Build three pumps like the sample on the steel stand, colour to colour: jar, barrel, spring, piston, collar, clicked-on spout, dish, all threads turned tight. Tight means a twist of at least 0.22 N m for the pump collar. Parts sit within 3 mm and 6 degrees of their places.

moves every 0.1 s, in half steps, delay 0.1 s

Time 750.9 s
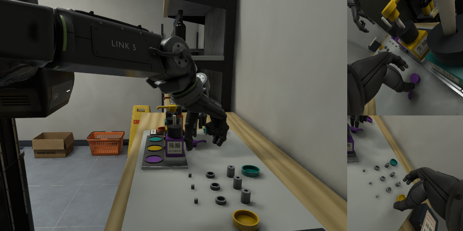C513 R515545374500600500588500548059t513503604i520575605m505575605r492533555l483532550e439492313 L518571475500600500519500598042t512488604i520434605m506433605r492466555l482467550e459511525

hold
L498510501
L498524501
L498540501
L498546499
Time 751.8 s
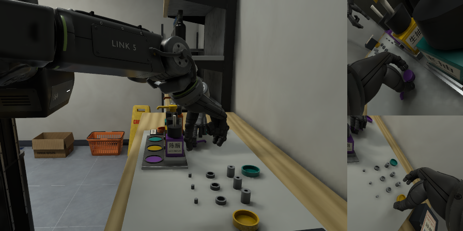C513 R515545374500600500588500548059t513503604i520575605m505575605r492533555l482532550e439492313 L519580474500600500519500598042t512488604i520434605m506433605r492466555l482467550e460516523

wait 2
Lt500496500i500503500m499502500
Lt500494500i500505500m499504500
Li500505500
Lt500495500i500505500m500504500
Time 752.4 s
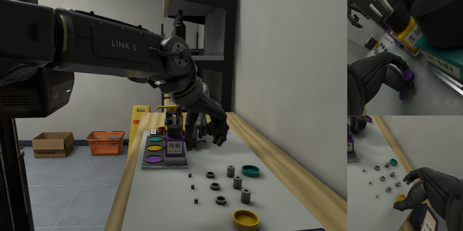C513 R515545374500600500588500548059t513503604i520575605m505575605r492533555l482532550e439492313 L519580474500600500519500598033t513483604i520438605m505437605r492466555l482467550e460516523

Lt500496500i500505500m500504500
Lt500496500i500505500m500504500
Lt500496500i500505500m500504500
Lt500501500i500501500m500504501
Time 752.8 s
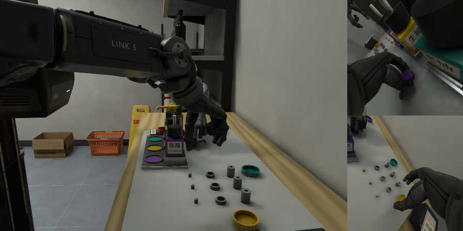C513 R515545374500600500588500548059t513503604i520575605m505575605r492533555l483532550e439492313 L519580474500600500519500598026t512480605i520442606m505441605r492466555l482467550e460516523

Lm500504501
Lm500505500
Lt500497500i500502500m500501500
L498496501t501492499i499504499m500501499r500500499l501500499
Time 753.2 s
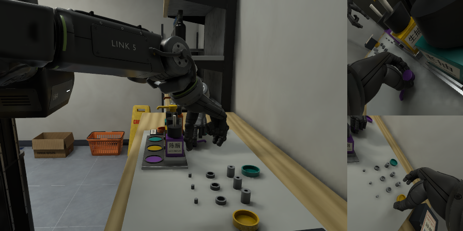C513 R515545374500600500588500548059t513503604i520575605m505575605r492533555l482532550e439492313 L519580474500600500519500598026t512482605i520442606m505445606r492466555l482467550e460516523

L498482501t501491498r500500497l501500498
L498464501500496500500t500493499m500502499e500478508
L496442501500478500500i500504499m500503499l500500498e490464530
L494426500500454500500t500493499i500505499r500500498l500500498e476448552
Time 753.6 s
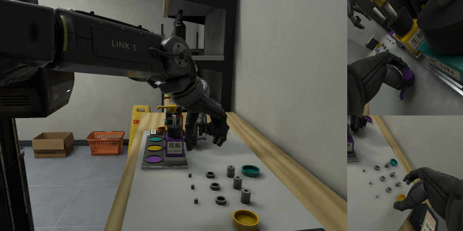C513 R515545374500600500588500548059t513503604i520575605m505575605r492533555l482532550e439492313 L519575474500600500515500599024t512480605i520443605m505443605r492466553l482467548e459513525

L494410498500430500500r500500498e467436562
Re502496501 L493402496498414499500t501491498m500504498r500500498l501499498e461422562
L492396492498406499500t501490498i499505499r500500498e459408551
L491396487498404499500t501489497i499506498m500505498r500500498l500499498e464396534
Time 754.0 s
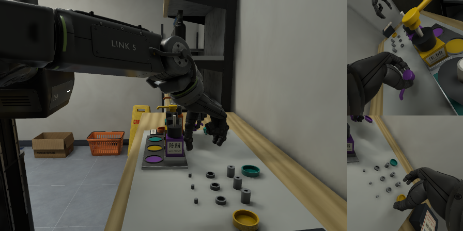C513 R515545374500600500588500548059t513503604i520575605m505575605r492533555l483532550e439492313 L518560474500600501469499595023t512480605i520443605m505444605r492466551l483466546e452500536

L488396482498404501500r500500498l500500498e470384513
L485398477496402501500i499506499r500499498l500500498
L479402470496402499500l500499499
L475408460498402499500
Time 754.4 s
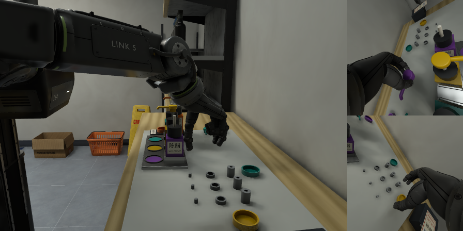C513 R515545374500600500588500548059t513503604i520575605m505575605r492533555l482532550e439492313 L516544471500600501427499568023t512479604i520443605m505444605r492466548l482466544e448484538

L470418449498402499500
L465432437498400499500r499499499l500499499
L460454425500400500500e523420388
L456474416500400500500
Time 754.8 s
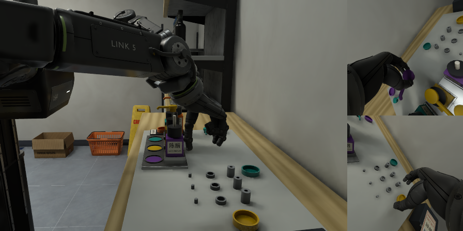C513 R515545374500600500588500548059t513503604i520575605m505575605r492533555l482532550e439492313 L511531462500600500402500517023t512479604i520443606m505444605r492465548l482465543e447466528

L451490411500402500500
L449500410500402500500e525456335
L453506421500402500500e509458325
L460512433501404498500e507482342
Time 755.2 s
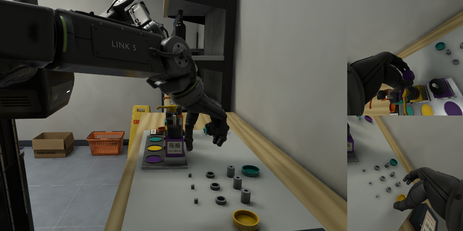C513 R515545374500600500588500548059t513503604i520575605m505575605r492533555l482532550e439492313 L503530445499600500412499453023t512479604i520443606m505444605r491465547l482465543e453454497

L471516453501414498500e506504375
L481518470500430500500e502510405
L489512487500456500500e497504439
hold
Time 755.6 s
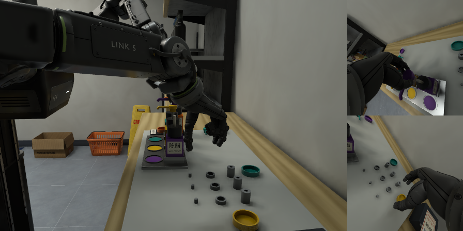C513 R515545374500600500588500548059t513503604i520575605m505575605r492533555l483532550e439492313 L500532438500600500440500420023t512479604i520443606m505444605r491465547l482465543e453454479

Lt500492498m500503499r500499500
Lt500493499i499505499
Ll500501501
Lr500500501
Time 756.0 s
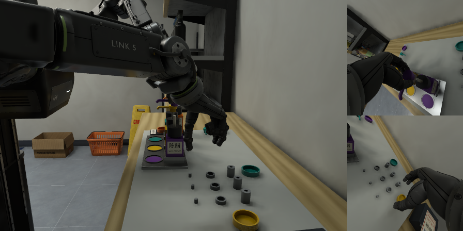C513 R515545374500600500588500548059t513503604i520575605m505575605r492533555l482532550e439492313 L499532438500600500442500418024t512480604i520444606m505444605r491464547l482465543e453453477

L497506505496500493500i500504499m500502500
L493518511486500482500e505504526
L488530513479498472500e512508542
L486534513474500466500e513512543
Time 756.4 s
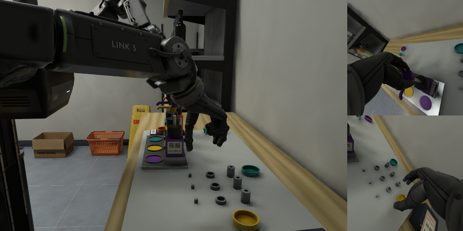C513 R515545374500600500588500548059t513503604i520575605m505575605r492533555l483532550e439492313 L499534438506600496443500418024t512480605i520443606m505443605r491464548l481466544e453453479

L487532509479500472500e513512530
L490526506486500484500e512516518
L495518503e512516509
L498512501e510514503
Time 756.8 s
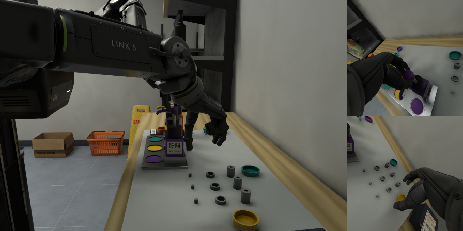C513 R515545374500600500588500548059t513503604i520575605m505575605r492533555l483532550e439492313 L498540439521597485443500418024t512480605i520443606m505443606r491464548l481466544e455456485

L498506499501500502500e511512499
L500502500506500508500e513516499
L502500499511500513500e517526498
L505500497517500521500
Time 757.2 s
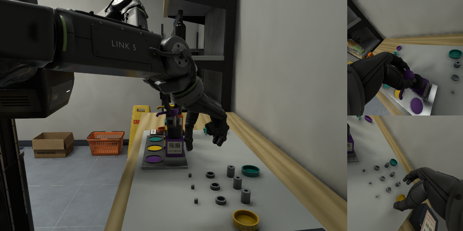C513 R515545374500600500588500548059t513503604i520575605m505575605r492533555l482532550e439492313 L498541439517598488443500418024t512480605i520443606m505443606r491464548l481466544e457458485

L505500495520500526500t502493499m500503499e508516469
L505500495519500528500e499502456
L503500497515500523500e494496459
hold
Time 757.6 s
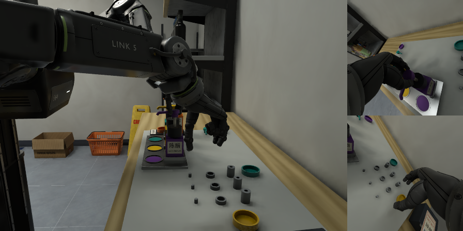C513 R515545374500600500588500548059t513503604i520575605m505575605r492533555l482532550e439492313 L499541438503600498443500418024t513480605i520443606m505444605r491464548l481466544e458460481

hold
hold
hold
hold
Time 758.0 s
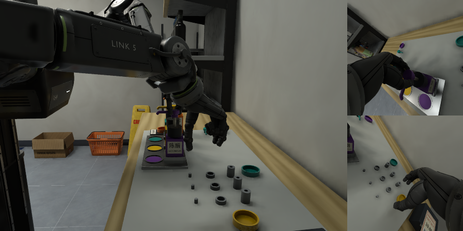C513 R515545374500600500588500548059t513503604i520575605m505575605r492533555l482532550e439492313 L499541438500600500443500418024t513480605i520443606m505444605r491464548l481466544e458460478

L498502501
L498504501
hold
L497504503
hold
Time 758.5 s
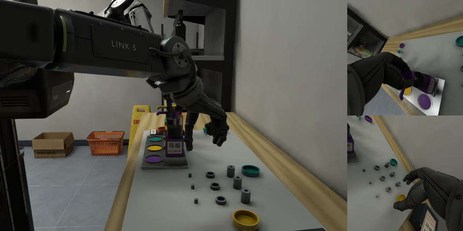C513 R515545374500600500588500548059t513503604i520575605m505575605r492533555l483532550e439492313 L499542438500600500443500418024t513480605i520443606m505444605r491464548l481466544e458460478

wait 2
Lt500494499i499504499m500502499
Lt500498500i500501500m500501500
Lt500501500i500499500m500499500
L498498501t500501500i500498500m500498500
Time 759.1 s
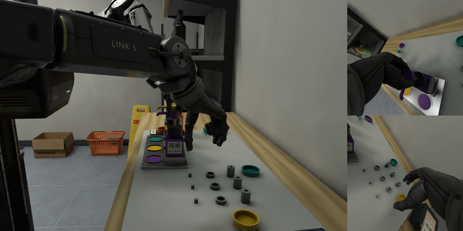C513 R515545374500600500588500548059t513503604i520575605m505575605r492533555l483532550e439492313 L499542438500600500443500418025t513481605i521443606m505443606r491464548l481466544e458460478

L498490501t500502500i500498500m500498500
L498482501t500502500i500497500m500497500
L498478501t500504500i500496500m500495500e492488498
L498478501t500502500m500496500r500501503l501502502e491486496
L498484501l501502503
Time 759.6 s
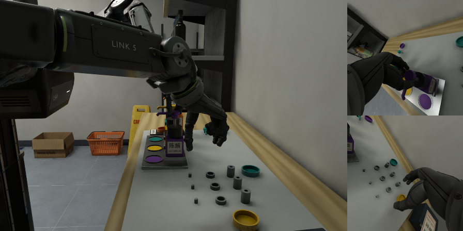C513 R515545374500600500588500548059t513503604i520575605m505575605r492533555l483532550e439492313 L499540438500600500443500418032t512484605i521439606m505439605r491464548l481466544e457458478

Lr500502505l501501504
Lr500501504l500500503
Lt500499500r500501504
Lr500500502l500500501
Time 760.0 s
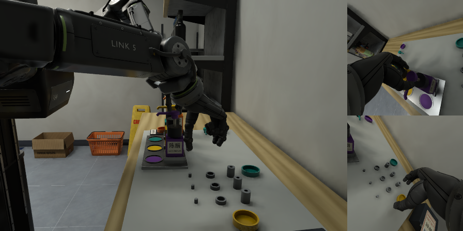C513 R515545374500600500588500548059t513503604i520575605m505575605r492533555l482532550e439492313 L499538438500600500443500418034t512484605i521437606m505438606r491466553l482467548e456457478

Ll500500501
L499498502t500493500i499507500m500506500r500500501l501500502
L502498501t500488500i499513500m500512500
L502498501t500488500i500513500m500513500
Lt501492498i500505499m500504499
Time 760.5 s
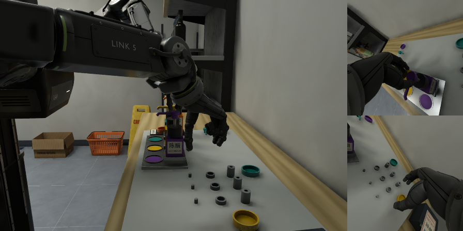C513 R515545374500600500588500548059t513503604i520575605m505575605r492533555l483532550e439492313 L500538438500600500443500418018t513476605i520446606m505445606r492466556l482467550e456458478

Lt503476490i498513495m500511495r500500498l500500498
Lt500495499i499504499m500503499r500500499l499500500
L498500501t502482493i498511497m499511496r500500498l500500499
L498504501t502483490i498512495m499510495r500500497l501500498
